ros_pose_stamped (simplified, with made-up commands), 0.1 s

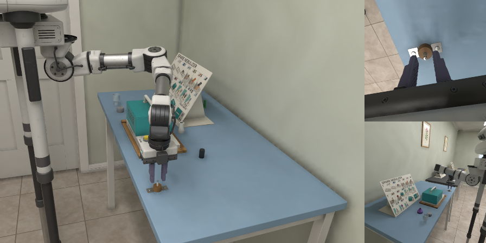R 416 -481 887, 0 0 -100, 98 -18 0, 27. Base. Camera -15 -1252 1490, 50 76 -41, 85 -53 7
pose: {position: {x: 0.4162, y: -0.4810, z: 0.8871}, orientation: {x: 0.769, y: 0.639, z: 0.002, w: 0.001}}
gripper: {position: 0.0273}
base: {forward: 0.0000, left: 0.0000, turn_left: 0.000}

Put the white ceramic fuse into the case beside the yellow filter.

pose: {position: {x: 0.4160, y: -0.4813, z: 0.8738}, orientation: {x: 0.769, y: 0.639, z: 0.002, w: 0.002}}
base: {forward: 0.0001, left: 0.0002, turn_left: 0.000}
